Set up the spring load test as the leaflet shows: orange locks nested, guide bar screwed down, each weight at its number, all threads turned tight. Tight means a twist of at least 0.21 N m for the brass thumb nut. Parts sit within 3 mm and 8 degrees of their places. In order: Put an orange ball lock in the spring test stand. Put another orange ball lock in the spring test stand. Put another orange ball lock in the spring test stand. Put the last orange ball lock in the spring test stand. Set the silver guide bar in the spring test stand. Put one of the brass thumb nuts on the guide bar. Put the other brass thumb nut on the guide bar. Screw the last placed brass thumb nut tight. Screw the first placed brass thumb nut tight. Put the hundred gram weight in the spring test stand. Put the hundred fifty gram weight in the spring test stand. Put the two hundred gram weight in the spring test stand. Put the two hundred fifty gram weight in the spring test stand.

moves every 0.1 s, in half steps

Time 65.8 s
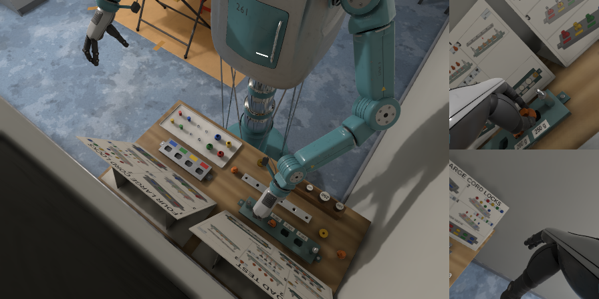C562 R405657422500600500426500432096t515488623i521606624m504606625e420598511 L529730308500600500560500580008t515470624i515440626m507455563e603654359

L499504502499502502500
L500508500499504504500
L500512500
L500514500
L498514499
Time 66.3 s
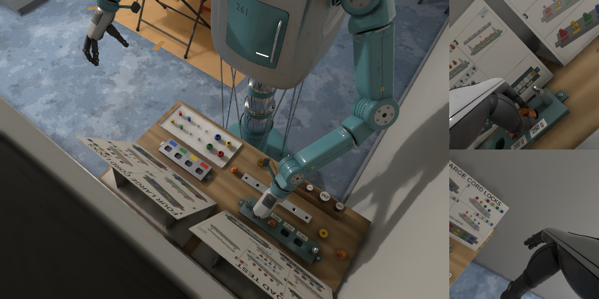C562 R405657422500600500426500432096t515488623i521606624m504606625e420598511 L529733309499600500561501579008t515470624i515440626m507455563e603654359

L498514499
L500510500
hold
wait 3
L502502501
hold
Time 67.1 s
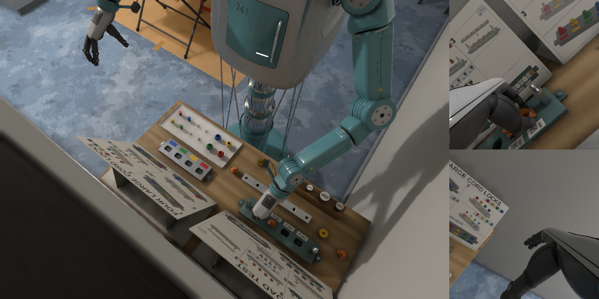C562 R405657422500600500426500432096t515488623i521606624m504606625e420598511 L529734308499600500561501579008t515470624i515440626m507455563e602655360

hold
Lt501496499i501504499
L502504501t499500500i500501500
Lt500501500i500499500
Lt500502500i500498500
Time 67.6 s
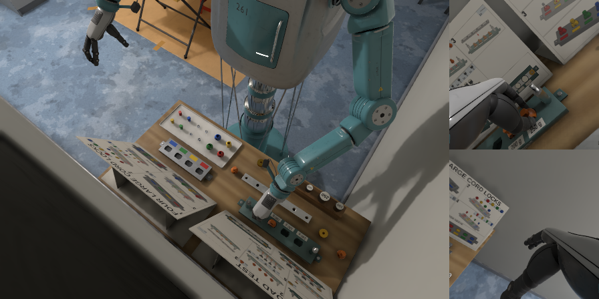C562 R405657422500600500426500432096t515488623i521606624m504606625e420598511 L529734308498600499561501579009t515471625i516439626m507455563e602655360

L502502501t500502500i500497500
Lt500503500i499497500
Lt500508500i499490500m500502503
Lt500508500i499490499m500501503
Lt500508500i500490499m499501507
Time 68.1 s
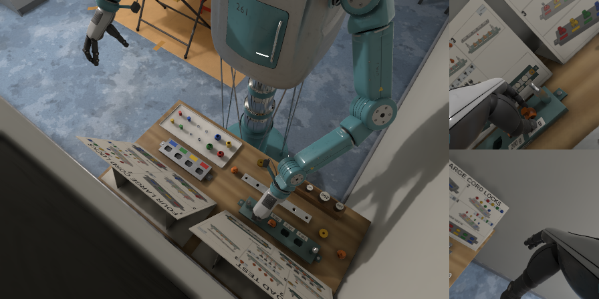C562 R405657422500600500426500432096t515488623i521606624m504606625e420598511 L529734309499600500561501579018t515477624i515431626m507456565e602655360

L499500498i500496499m499500506
L498498499t500505500i501500500m500500506
L500490500i500502501m500500505
L499478502t500499500m500500502
L500460506500498500500t500495500i500502500m500500502
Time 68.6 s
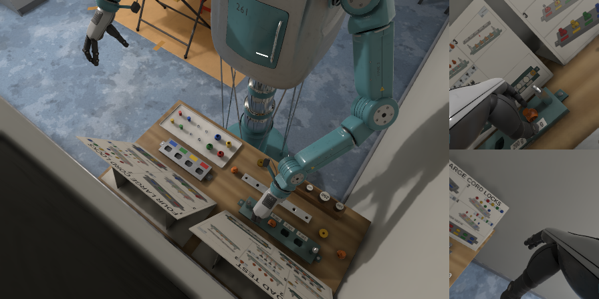C562 R405657422500600500426500432096t515488623i521606624m504606625e420598511 L529732309499600500561501579025t515482624i515428626m506456573e603654359

L500450519502492501500
L501460544502482501500t500496500
L502478570500472500500e518520543
L502490590501464498500
L501494601501458498500
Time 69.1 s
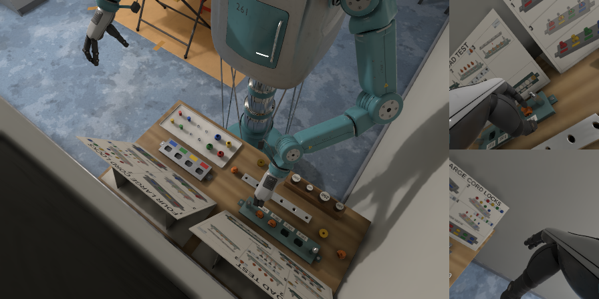C562 R405657422500600500426500432096t515488623i521606624m504606625e420598511 L529724322499600500545500589019t515477624i515430625m506457574e608657368

L493496605501452498500
L482496601501446498500
L458496588501440498500
L437496571501434498500e383540573
L422498551501436498500e367524537
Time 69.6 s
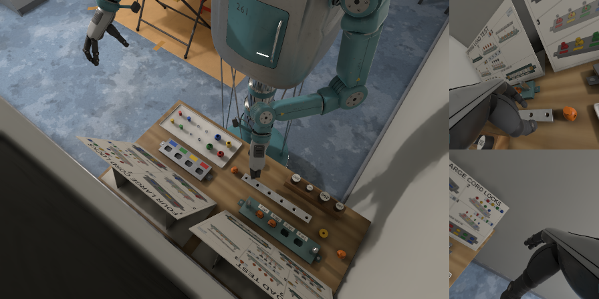C562 R405657422500600500426500432096t515488623i521606624m504606625e420598511 L522722346499600500495500600019t515477624i515430625m506456574e592669390

L417500531501444498500e366506515
L432514517501458498500e390496512
L455530511501472498500e423494512
L479534506500486500500e458496506
L493526504
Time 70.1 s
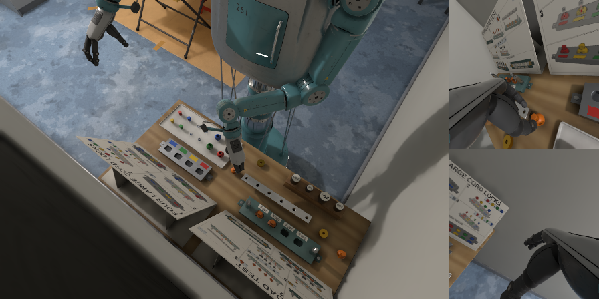C562 R405657422500600500426500432096t515488623i521606624m504606625e420598511 L507727351500600500461500592019t515477624i515430625m506456574e568669393

L500514500500500500500
L500506500
hold
hold
hold
hold
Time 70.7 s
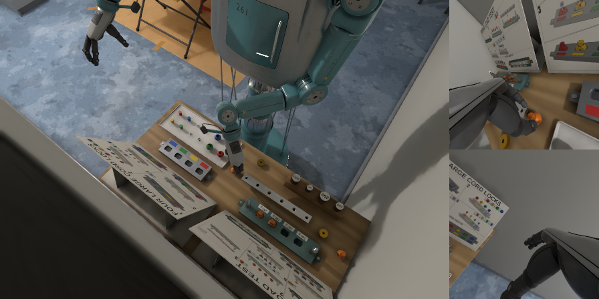C562 R405657422500600500426500432096t515488623i521606624m504606625e420598511 L507729351500600500461500592019t515477624i515430625m506456574e567669393

L502506501500506500500
L504512501500512500500
L504524499
L502532499499504502500
L500528500
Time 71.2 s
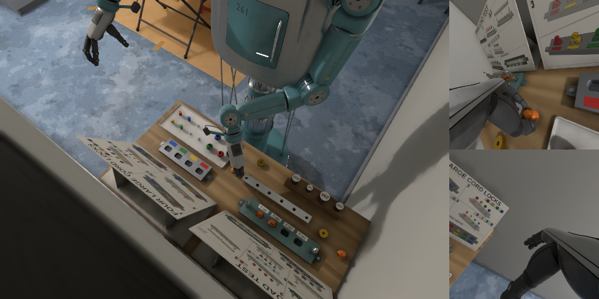C562 R405657422500600500426500432096t515488623i521606624m504606625e420598511 L508734351500600500467500594019t515477624i515430625m506456574e569669393

L499520502
L500512500
hold
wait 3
Lt500498500i500502500
Lt500496500i500504500
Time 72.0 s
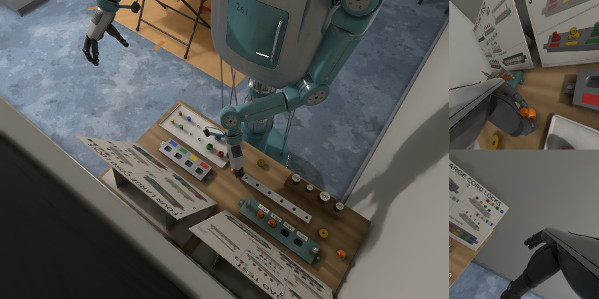C562 R405657422500600500426500432096t515488623i521606624m504606625e420598511 L508737351499600500467500594018t515476624i516430625m506456574e568669393

Lt500496500
Lt500496500i500504500
Lt500496500i500504500
Lt500496500i500504500
Lt500496500i500504500
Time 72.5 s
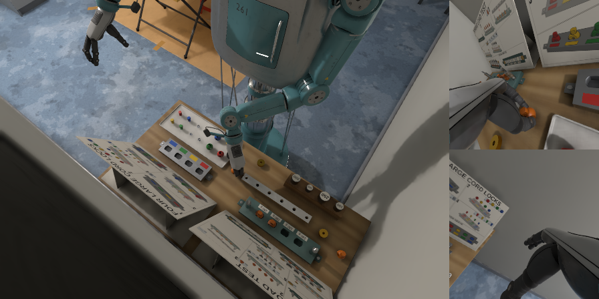C562 R405657422500600500426500432096t515488623i521606624m504606625e420598511 L508737351499600500467500594008t516470624i516437625m506456574e568669393

Lt500496500i500505500
Lt499500500i500501500
Lt500496499i500504499m500500499
Lt500492497i501507497m500500497
hold
L500498500t500491498i501508498m500500497
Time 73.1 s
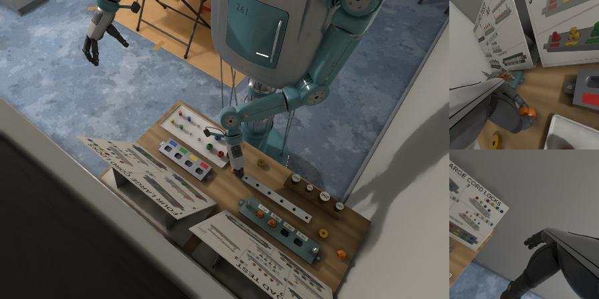C562 R405657422500600500426500432096t515488623i521606624m504606625e420598511 L508737351499600500467500594006t515468624i516438625m506456572e568669393

L500488500t501492498m500500497
L501476498m500500497
L505456491500504500500m500500497
L514442481501510498500
L529450461501520498500m500500497e552500468
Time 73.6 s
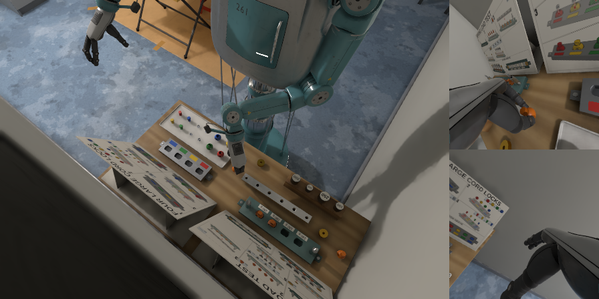C562 R405657422500600500426500432096t515488623i521606624m504606625e420598511 L509728349500600500470500595006t515468624i515438626m507456568e572669392

L544468438500530500500e572496451
L556482421500538500500m500500497e585490440
L562490414500540500500e590482438
L562492412500542500500m500499497e591470436
L563494411500542500500
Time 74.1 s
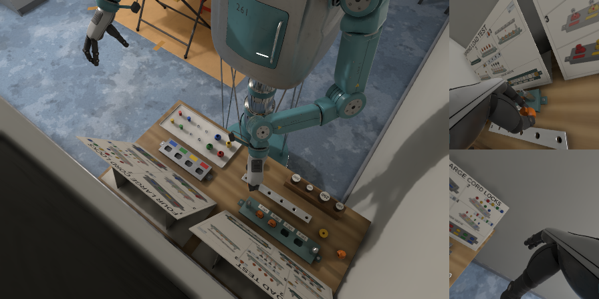C562 R405657422500600500426500432096t515488623i521606624m504606625e420598511 L524723329500600500503500600006t515468624i515438626m507456564e594666377

L563494411500544500500
L563494411499544502500
L563492411499542502500
L560494412500542500500
L559500418502540501500
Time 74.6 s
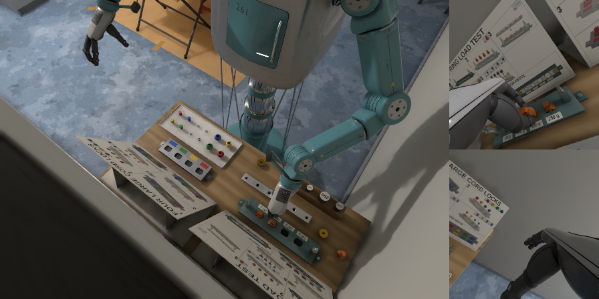C562 R405657422500600500426500432096t515488623i521606624m504606625e420598511 L540721306501600500542500591006t515468624i515438626m507455563e612651361

L554506425501536502500
L540524443499526502500
L526542464500516500500
L512544483500508500500
L504532495
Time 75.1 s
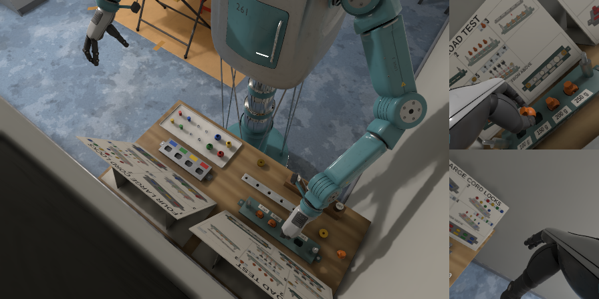C562 R405657422500600500426500432096t515488623i521606624m504606625e420598511 L550728293500600500560500580006t515468624i515438626m507455563e612645353

L500516500
hold
L500500500
hold
L499502502
L499504502499502502500
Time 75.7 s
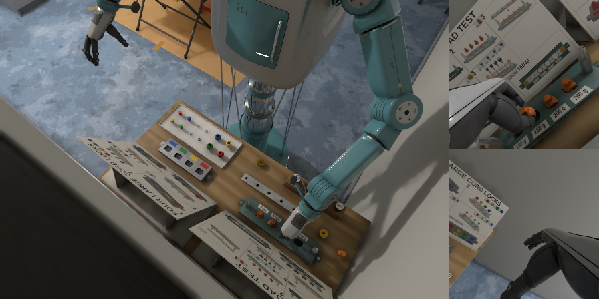C562 R405657422500600500426500432096t515488623i521606624m504606625e420598511 L550730293500600500560500580006t515468624i515438626m507455563e611646353

L502508501497502503500
L502512501
L501514502499500502500
L500514500
L500516500
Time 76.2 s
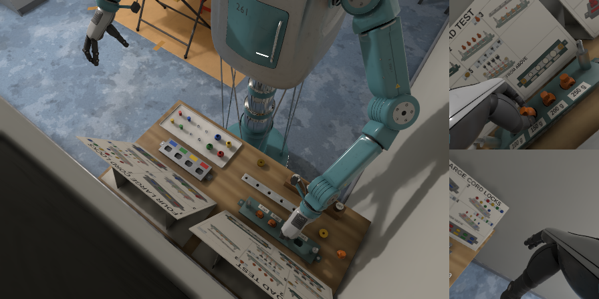C562 R405657422500600500426500432096t515488623i521606624m504606625e420598511 L550734293498600499561502579006t515468624i515438626m507455563e610647354

hold
hold
hold
L500504500t500495499i501507498
Lt500498500i500502500
Lt500501500i500499500
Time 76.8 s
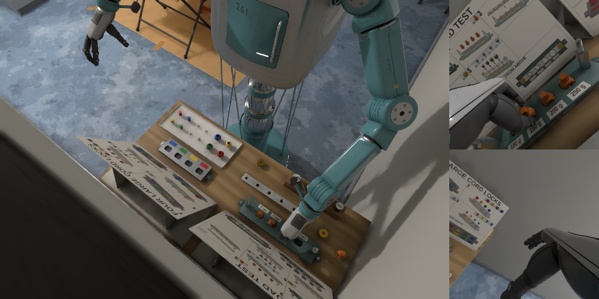C562 R405657422500600500426500432096t515488623i521606624m504606625e420598511 L550734293498600499561502579007t515468624i515437626m507455563e609647354

Lt500501500i500499500
L502504501t500502500i500498500
L502502501t500503500i500497500
Lt500507500i500493500m500500502
Lt500508500
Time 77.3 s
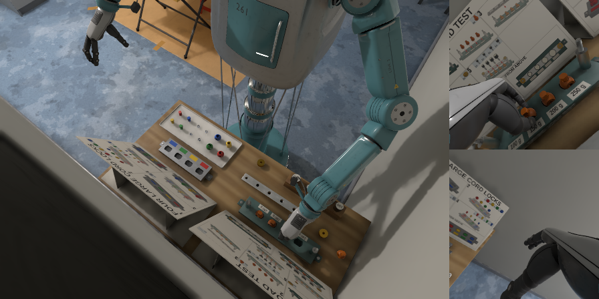C562 R405657422500600500426500432096t515488623i521606624m504606625e420598511 L550734293498600499561502579013t516472624i515432626m507455564e609647354

Lt500508500i500494499m500502507
Lt500507501m500502508
L500500500t500506501i500499500m500501507
L500490500t499505501i500501501m499499505
L502480501
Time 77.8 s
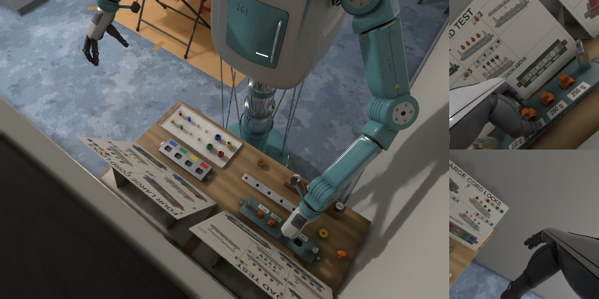C562 R405657422500600500426500432096t515488623i521606624m504606625e420598511 L550733293498600499561502579023t515481625i515429626m506457573e610647354

L511468499t500498500i500501500
L523462501498498499500t500496500m500500501
L550472501
L575488500499496498500
L593494497497496495500e552458501
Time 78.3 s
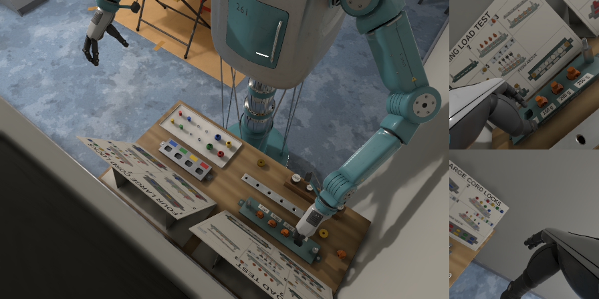C562 R405657422500600500426500432096t515488623i521606624m504606625e420598511 L562727293500600497559502581019t515477625i515429626m506456574e620641355

L601494491498496493500e548454500
L601494477498494493500e535458494
L595494462498494493500
L581496447498494493500
L570496436498494493500
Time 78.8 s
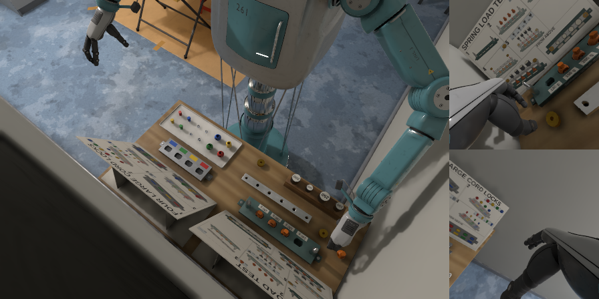C562 R405657422500600500426500432096t515488623i521606624m504606625e420598511 L587725284506600496555500583019t515477625i515429625m506456574e627630352

L553502443497496495500
L539508455497496495500
L521518473
L507522490
L501516498
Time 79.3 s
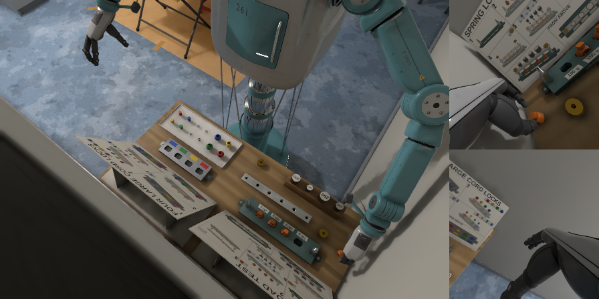C562 R405657422500600500426500432096t515488623i521606624m504606625e420598511 L594729276509599495553500585019t515477625i515429625m506456574e620631347

hold
hold
hold
L500498500497510495500
L500496500495524490500
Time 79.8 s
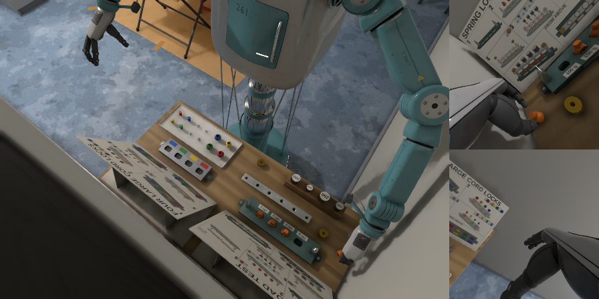C562 R405657422500600500426500432096t515488623i521606624m504606625e420598511 L594729276511599493558500582019t515477625i515429625m506456574e620632347

L498492501493540483500
L497490503490554478500
L496488505484560476500
L498490506481560480500
L499496504482554482500
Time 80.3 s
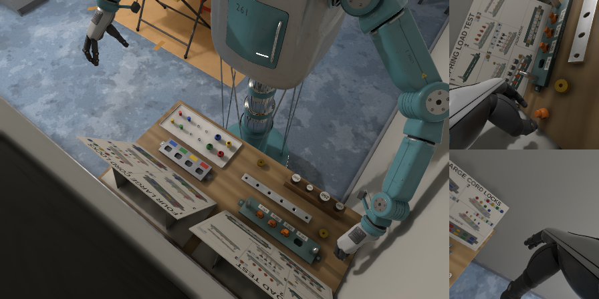C562 R405657422500600500426500432096t515488623i521606624m504606625e420598511 L594726276521595475586494550019t515477625i515429625m506456574e623634351

L499508504485546487500
L502516501490528493500
L502520501497512497500
L500514500
hold
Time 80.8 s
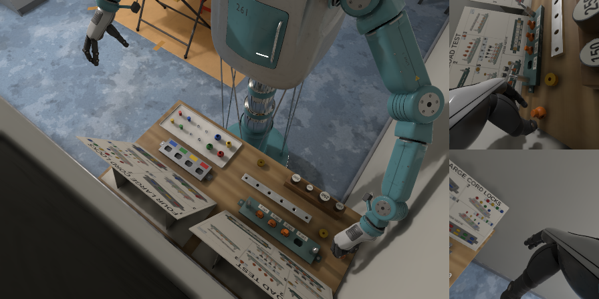C562 R405657422500600500426500432096t515488623i521606624m504606625e420598511 L594729276519591464595492530019t515477625i515429625m506456574e620639353

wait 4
L500498500
hold
L500500500
hold
hold
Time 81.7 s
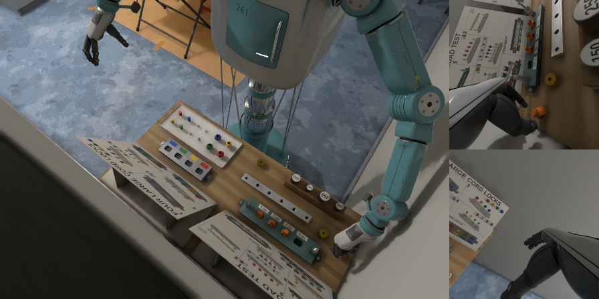C562 R405657422500600500426500432096t515488623i521606624m504606625e420598511 L594729276520591464595491530019t515477625i515429625m506456574e620639353

L500506500498502499500
L499514502498504499500
L499526502
L500532500
L500528500
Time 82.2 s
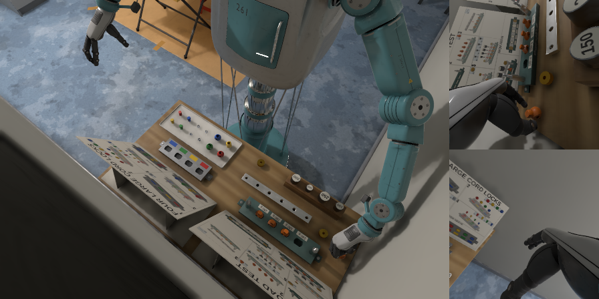C562 R405657422500600500426500432096t515488623i521606624m504606625e420598511 L594734276519591463596491528019t515477625i515429625m506456574e615643354

L500520500
L498510499
L500504500
hold
hold
Lt500497500i500503500
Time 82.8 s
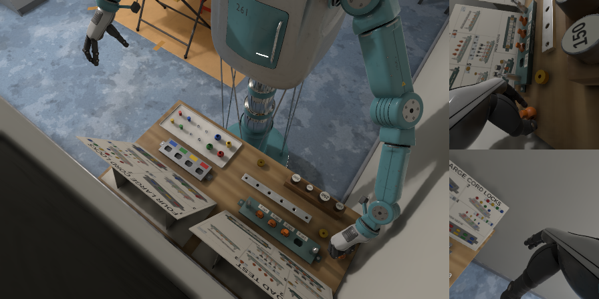C562 R405657422500600500426500432096t515488623i521606624m504606625e420598511 L594737276519591463596491528019t515477625i515429626m506456574e611645353

Lt500494500i500505500
Li500505500
Lt500494500i500506500
Lt500495500i500505500
Lt500495500i500506500
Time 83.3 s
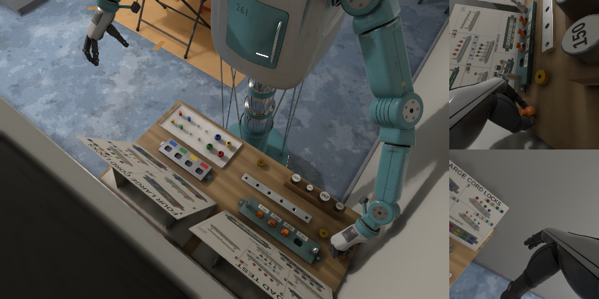C562 R405657422500600500426500432096t515488623i521606624m504606625e420598511 L594737276519591463596491528008t515469625i516436626m506456574e611645353

Lt500497500i500504500
Lt500496498i500505498m500500499
Lt500492497i501508497m500500497
hold
Lt501491498m500500497
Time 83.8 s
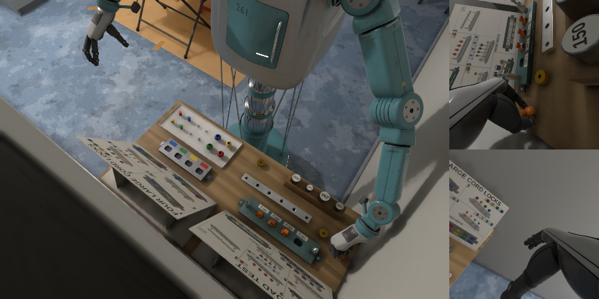C562 R405657422500600500426500432096t515488623i521606624m504606625e420598511 L594737276519591463596491528006t515468624i515439625m506456572e611645353

Li501507498m500500497
L498500499m500500497e494508506
Lm500500497e490514512
Lt500494499i501505499m500500497e490514512
Lt500496499i500503499m500500497e489514509
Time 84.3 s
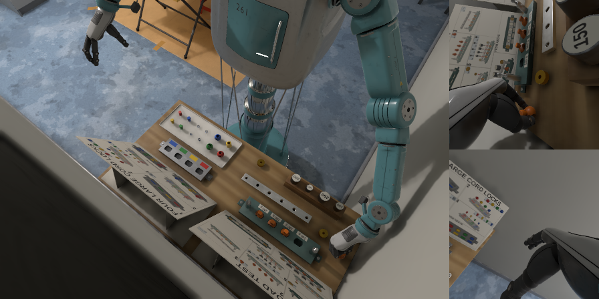C562 R405657422500600500426500432096t515488623i521606624m504606625e420598511 L594737276519591463596491528006t515468625i515438625m506456568e610648355

Lm500500499e489514509
L502500501e491512510
L502490501m500500501e505506512
L500476500
L496460507500494500500
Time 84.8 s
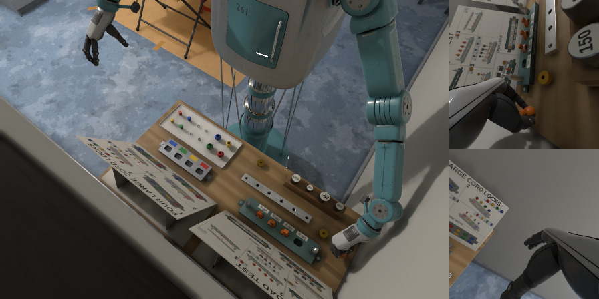C562 R405657422500600500426500432096t515488623i521606624m504606625e420598511 L594733276520591463595491529006t515468624i515438625m506456567e610650358

L486452519500488500500
L468462536500478500500e555498546
L454478547502468501500e527518556
L440486544501460502500t500494499i501506499e492542560
L424486531499454502500
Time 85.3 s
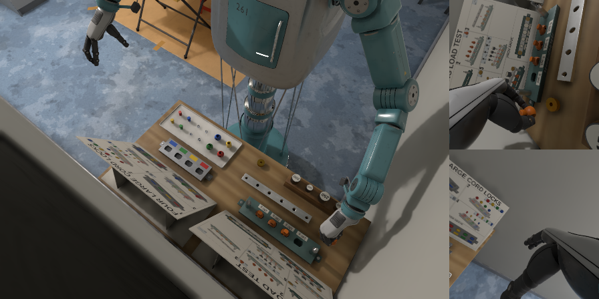C562 R405657422500600500426500432096t515488623i521606624m504606625e420598511 L583726286528591470585491552006t515468625i515438625m506456567e620652371

L410486514498452499500t500494498m500500499
L403486495498454499500t500493498i501507498
L409496485500462500500i501508498m500500498
L427514484500472500500t501492498m500499498
L450530491501482498500m500499498
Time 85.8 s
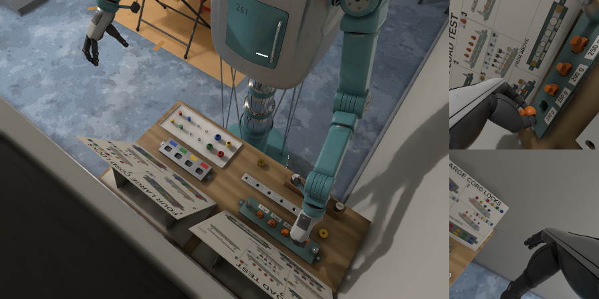C562 R405657422500600500426500432096t515488623i521606624m504606625e420598511 L562726285536591481562491578006t515468624i516438626m506455565e595665375

L474532496m500499498
L490524499500498500500
L499514502
L500504500
hold
hold
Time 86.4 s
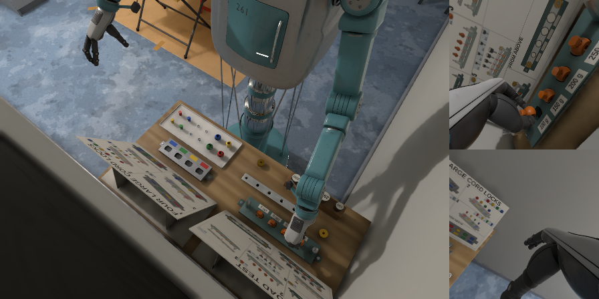C562 R405657422500600500426500432096t515488623i521606624m504606625e420598511 L559730285537591482560491579006t515468624i515438626m506455563e589665374

L502506501
L501510502501500498500
L501514502
L499514502
L499514502
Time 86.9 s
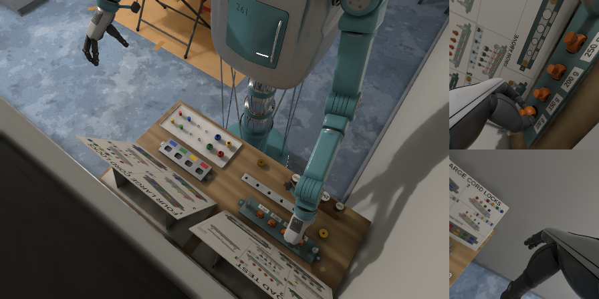C562 R405657422500600500426500432096t515488623i521606624m504606625e420598511 L560733285538591482560490579006t515468624i515438626m506455563e588665373

L500514500
L500510500
hold
hold
L501500502
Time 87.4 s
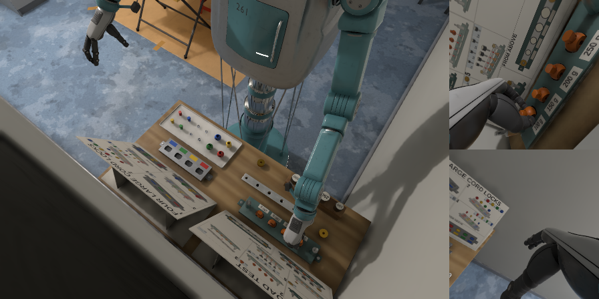C562 R405657422500600500426500432096t515488623i521606624m504606625e420598511 L560734285538591482560491579006t515468625i515439625m506455563e587665373

L501492502
L500486500
L500484500
hold
hold
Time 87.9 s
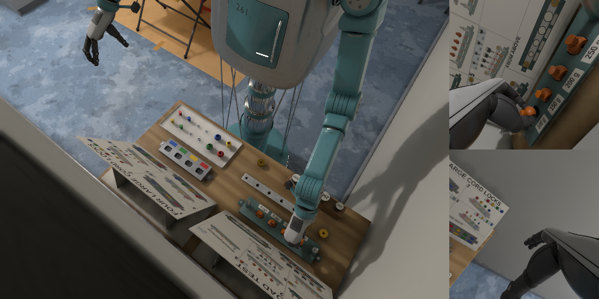C562 R405657422500600500426500432096t515488623i521606624m504606625e420598511 L560731286538591482560490579006t515468624i515439626m506455563e589665374

L501500498
hold
hold
L500500500501502498500
L500502500
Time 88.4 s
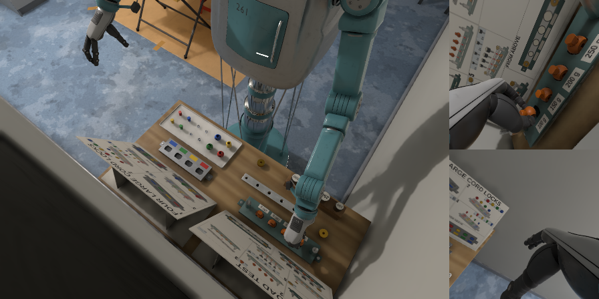C562 R405657422500600500426500432096t515488623i521606624m504606625e420598511 L560731285538591482561490579006t515468624i515439626m506455563e589665373

L500508500502500499500
L500512500
L498514499
L500514500
hold
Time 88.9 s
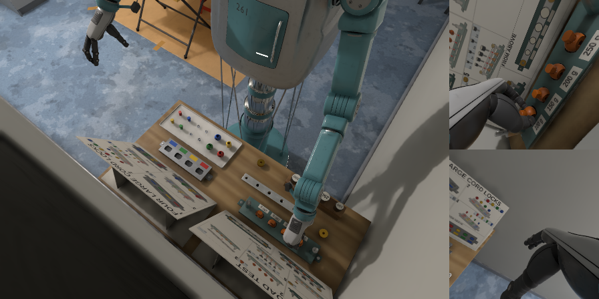C562 R405657422500600500426500432096t515488623i521606624m504606625e420598511 L560734285539591483561489579006t515468625i515439625m506455563e587665372

hold
hold
L501498502
L501492502
L500486500
L501484498
